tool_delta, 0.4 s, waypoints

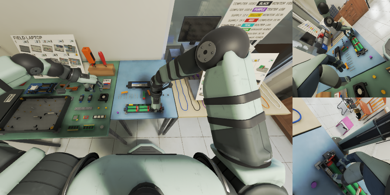R 62 570 292, -6 94 34, 4 34 -94, 21, tips 12 23 105, 20 57 106, 6 56 105, -8 34 55. L -275 442 323, 1 100 0, -94 0 -35, 22, tips 13 -22 104, 20 -57 105, 5 -57 105, -8 -34 55. Base. Head 0 58. Camera 607, 0 85 53, 100 0 0

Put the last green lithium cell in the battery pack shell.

R483474482498504538501t500500500i500501499r500500500 L501500500500500500501t500500500m500500500r500500500 B500500500
